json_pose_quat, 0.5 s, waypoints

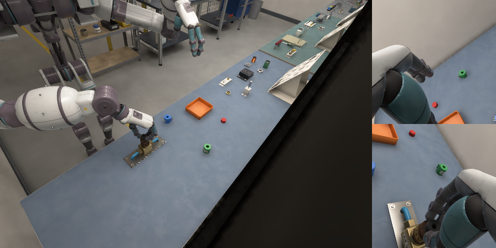R 750 66 126, 0 -2 -100, 64 77 -1, 17, tips 22 37 153, 34 75 154, 9 75 154. L 649 380 425, 0 0 -100, -100 0 0, 119, tips 21 14 152, 30 -130 154, 6 -130 154. Camera 1213 -183 804, -43 50 -75, 68 73 9
{"right": {"position": [0.750, 0.066, 0.126], "rotation": [0.005, 0.341, 0.940, -0.010], "gripper": 0.017, "thumb": [0.022, 0.037, 0.153], "index": [0.034, 0.075, 0.154], "middle": [0.009, 0.075, 0.154]}, "left": {"position": [0.649, 0.380, 0.425], "rotation": [0.001, -0.707, 0.707, -0.001], "gripper": 0.119, "thumb": [0.021, 0.014, 0.152], "index": [0.030, -0.130, 0.154], "middle": [0.006, -0.130, 0.154]}}

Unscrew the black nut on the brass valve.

{"right": {"position": [0.752, 0.065, 0.127], "rotation": [0.000, -0.007, 1.000, -0.002], "gripper": 0.002, "thumb": [0.022, 0.048, 0.150], "index": [0.033, 0.071, 0.153], "middle": [0.009, 0.070, 0.152]}, "left": {"position": [0.649, 0.381, 0.424]}}
